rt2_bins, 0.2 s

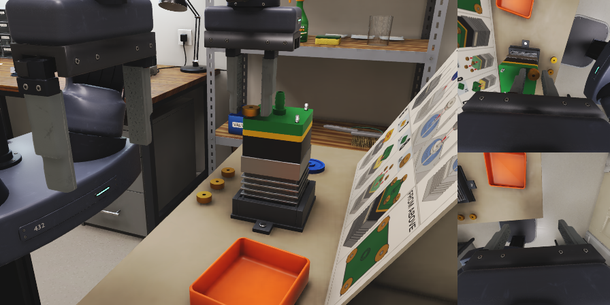R 452 -193 176, 0 0 -100, 10 -99 0, 96. L 483 41 165, 0 0 -100, -99 -13 0, 31. Camera 691 -430 301, -42 83 -37, 89 46 0

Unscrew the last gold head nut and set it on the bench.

0 128 128 128 128 128 128 32 128 128 128 128 128 38 184
